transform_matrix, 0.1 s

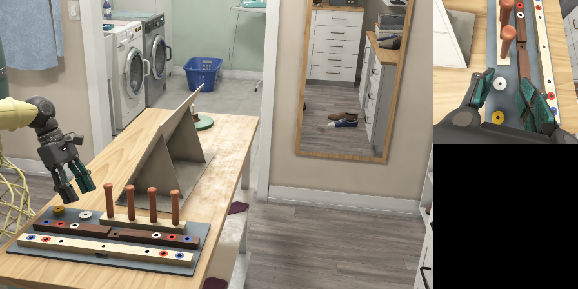R 542 -459 92, 41 -22 -88, -47 -88 0, 54. Camera 891 -1576 715, 2 92 -40, 100 -1 1
matrix: 0.783 -0.466 0.413 0.542 -0.412 -0.885 -0.217 -0.459 0.466 0.000 -0.885 0.092; gripper: 0.054

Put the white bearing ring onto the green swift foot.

matrix: 0.783 -0.466 0.413 0.555 -0.413 -0.885 -0.216 -0.456 0.466 -0.001 -0.885 0.059
